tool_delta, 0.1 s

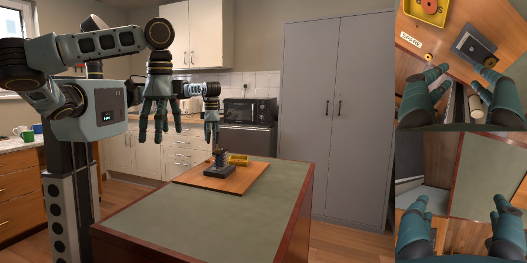R -87 109 612, 0 100 0, 27 0 96, 112, tips 19 -66 131, 19 66 131, -19 66 131, -19 -66 131. L 59 237 1129, 0 100 0, 10 0 -100, 42, tips 18 29 131, 19 -29 131, -19 -27 131, -19 27 130. Base. Camera 1253, 0 18 98, 100 1 0

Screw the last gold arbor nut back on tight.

R500501500 L499448535500500433501t500500500i500500500m500499500r500501500 B500500500
